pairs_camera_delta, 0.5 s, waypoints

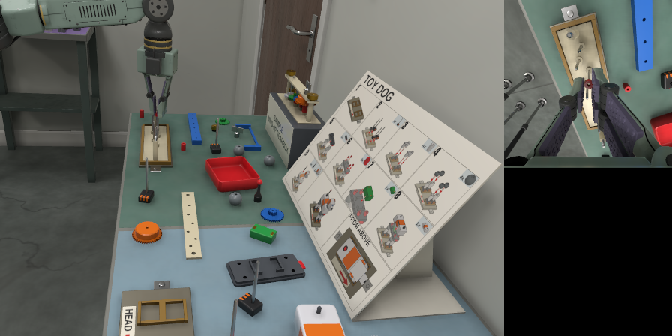R -233 -146 1117, -11 88 46, 99 13 -2, 9. Base. Camera 497, 10 -88 -46

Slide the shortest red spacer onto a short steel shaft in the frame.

position x=-2 y=+17 z=+8 rotation rx=+0.0 ry=+0.0 rz=-0.1 grip=-9 | base forward=+0 left=+0 turn_left=+0.0
